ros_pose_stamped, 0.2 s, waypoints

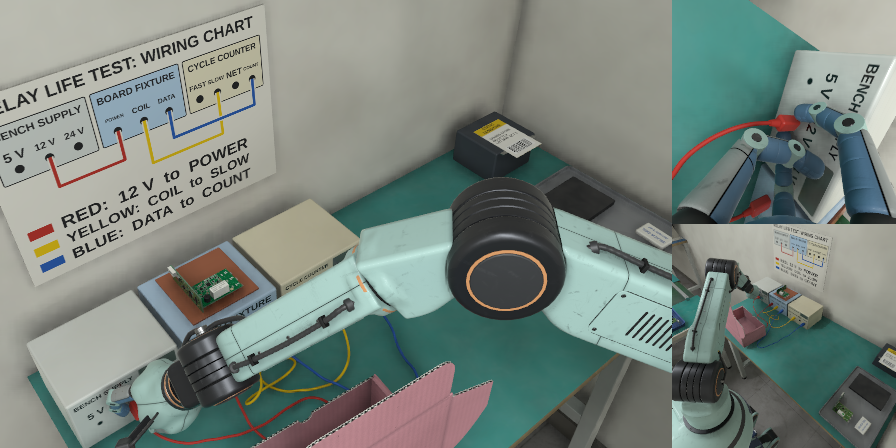R 568 501 845, 56 26 -79, 83 -22 52, 31, tips 0 28 102, 19 10 146, -18 10 146. Base. Camera -20 637 1681, 57 -48 -67, -64 -77 0
pose: {position: {x: 0.5683, y: 0.5013, z: 0.8449}, orientation: {x: 0.714, y: 0.619, z: 0.314, w: 0.091}}
gripper: {position: 0.0309}
thumb: {thumb_x: 0.0000, thumb_y: 0.0284, thumb_z: 0.1019}
index: {index_x: 0.0186, index_y: 0.0101, index_z: 0.1464}
middle: {middle_x: -0.0184, middle_y: 0.0100, middle_z: 0.1464}
base: {forward: 0.0000, left: 0.0000, turn_left: 0.000}

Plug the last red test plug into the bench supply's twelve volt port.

pose: {position: {x: 0.5629, y: 0.4980, z: 0.8519}, orientation: {x: 0.714, y: 0.619, z: 0.314, w: 0.091}}
gripper: {position: 0.0307}
thumb: {thumb_x: 0.0000, thumb_y: 0.0283, thumb_z: 0.1018}
index: {index_x: 0.0189, index_y: 0.0105, index_z: 0.1460}
middle: {middle_x: -0.0185, middle_y: 0.0109, middle_z: 0.1464}
